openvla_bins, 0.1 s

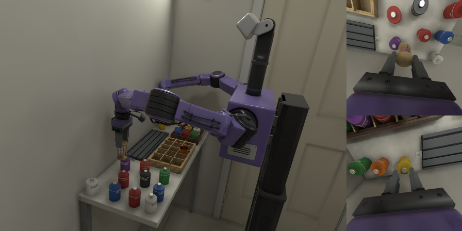R -71 -4 1623, -9 93 36, -33 31 -89, 30. L -230 122 1071, -9 93 36, -33 32 -89, 43. Base. Camera 677, 9 -93 -36

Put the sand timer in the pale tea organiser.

128 128 128 128 128 128 81 141 125 140 128 128 128 90 128 128 128
